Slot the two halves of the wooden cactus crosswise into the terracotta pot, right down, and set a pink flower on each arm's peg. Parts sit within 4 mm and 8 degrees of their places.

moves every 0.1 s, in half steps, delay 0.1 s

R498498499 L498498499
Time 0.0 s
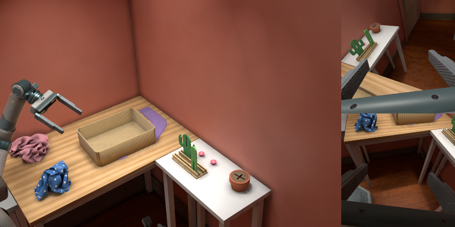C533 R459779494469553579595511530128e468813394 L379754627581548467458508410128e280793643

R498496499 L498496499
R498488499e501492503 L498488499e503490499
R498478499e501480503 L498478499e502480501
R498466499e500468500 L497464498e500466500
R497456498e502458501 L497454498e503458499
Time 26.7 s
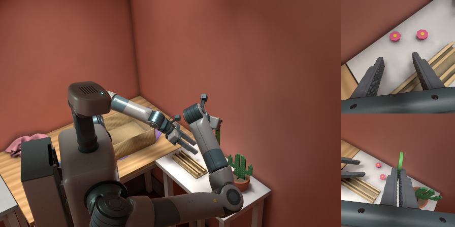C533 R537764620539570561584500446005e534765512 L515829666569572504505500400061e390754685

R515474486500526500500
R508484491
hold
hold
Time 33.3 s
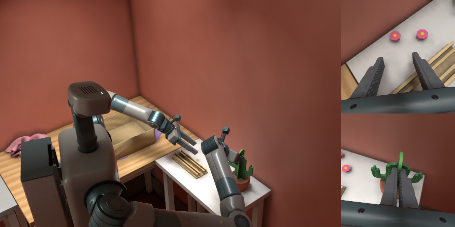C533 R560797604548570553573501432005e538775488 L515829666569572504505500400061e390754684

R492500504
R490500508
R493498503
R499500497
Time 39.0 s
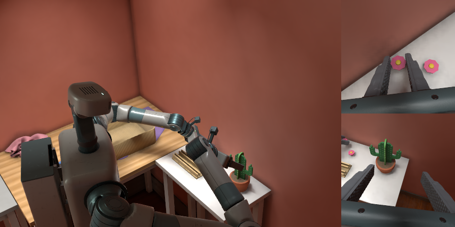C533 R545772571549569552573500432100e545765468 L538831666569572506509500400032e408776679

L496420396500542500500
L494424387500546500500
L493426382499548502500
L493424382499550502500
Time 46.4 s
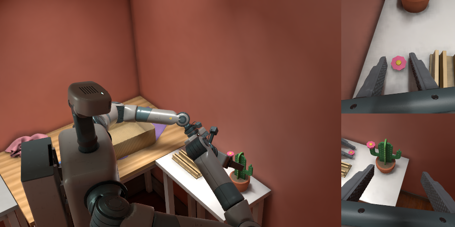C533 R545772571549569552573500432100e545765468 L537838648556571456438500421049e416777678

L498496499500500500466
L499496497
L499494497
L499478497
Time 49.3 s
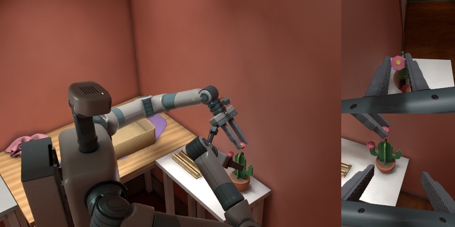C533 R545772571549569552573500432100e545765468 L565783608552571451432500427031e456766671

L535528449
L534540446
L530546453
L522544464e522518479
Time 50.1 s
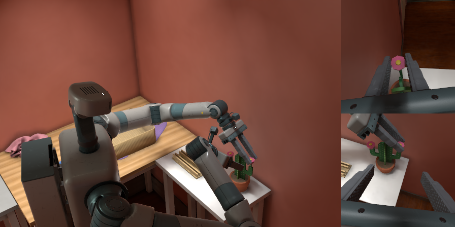C533 R545772571549569552573500432100e545765468 L573795596552571452432500427031e464772664

L499510497
L499506497
L499504497
hold
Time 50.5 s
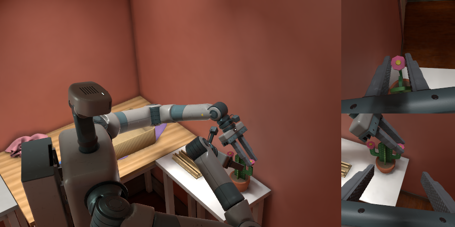C533 R545772571549569552573500432100e545765468 L573797596552571452432500427031e464773663

L498500499
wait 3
L497504498
L497510498
L497512498
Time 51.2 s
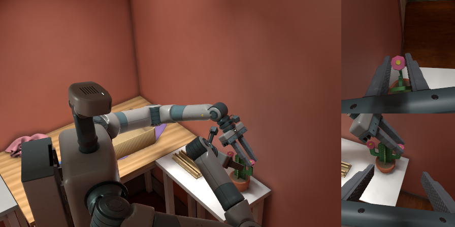C533 R545772571549569552573500432100e545765468 L573798596552571452432500427031e464773663

L499508497500500500519
L499504497
hold
hold
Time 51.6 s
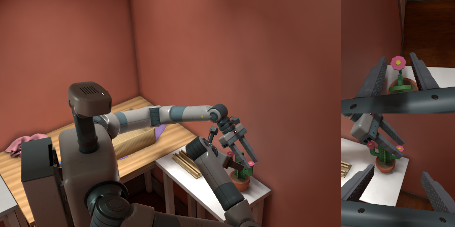C533 R545772571549569552573500432100e545765468 L573800596552571451432500427050e464774663

L498494499
L492480504
L483460510500500500540
L467436521500500500540
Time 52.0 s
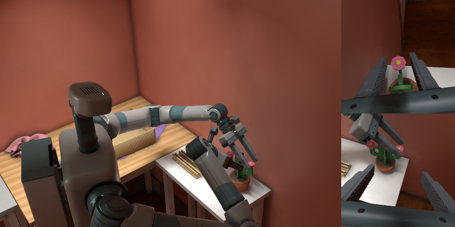C533 R545772571549569552573500432100e545765468 L573799597552571452432500427050e463774663

L449420528500500500540
L431410538501500498521
L416410542
L408412546
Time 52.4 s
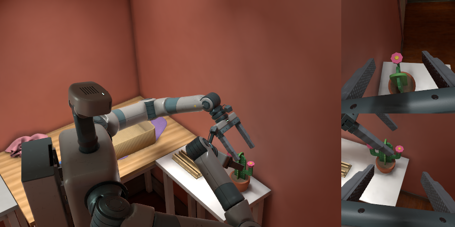C533 R545772571549569553573500432100e545765468 L564786602552570452432500427100e459768669

L404412546
L405414544
L409418542
L423432535
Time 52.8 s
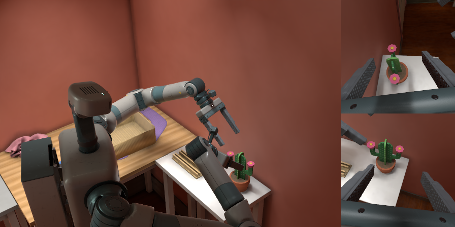C533 R545772571549569553573500432100e545765468 L548771610553570452432501426100e446760678

L442446526
L465468515
hold
hold
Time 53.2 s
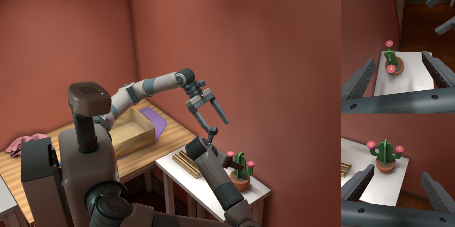C533 R545772571549569552573500432100e545765468 L539763615552570452432501427100e437754682

hold
hold
hold
hold
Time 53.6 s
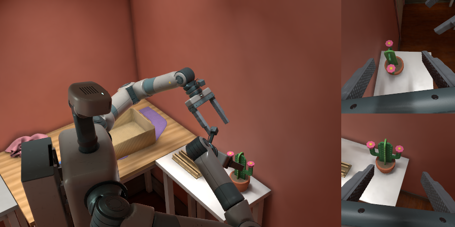C533 R545772571549570552573500432100e545765468 L539763615552570452432500427100e437754682

hold
hold
hold
hold
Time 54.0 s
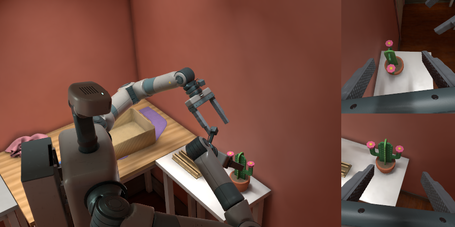C533 R545772571549569552573500432100e545765468 L539763615552570452432500427100e437754682

hold
hold
hold
hold
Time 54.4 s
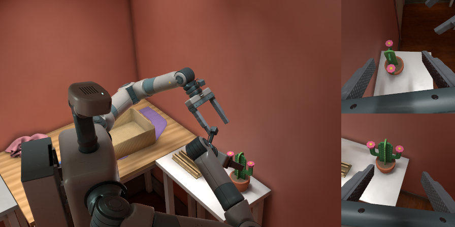C533 R545772571549569552573500432100e545765468 L539763615552570452432500427100e437754682

done
